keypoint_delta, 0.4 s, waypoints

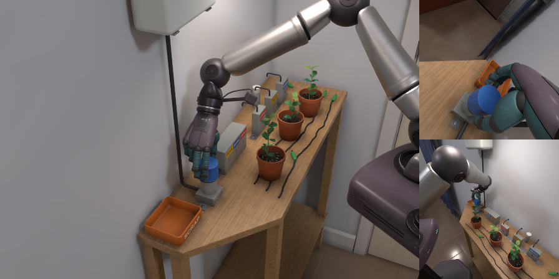R -31 738 894, 0 100 0, -35 0 -94, 59, tips 15 10 124, 24 84 125, 7 83 125, -10 41 64, -22 40 58. Camera 851, -2 59 81, 100 4 0

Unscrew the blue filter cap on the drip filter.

R500500500543499456462500544t500500500i500500500m500501500r500500501l500500501
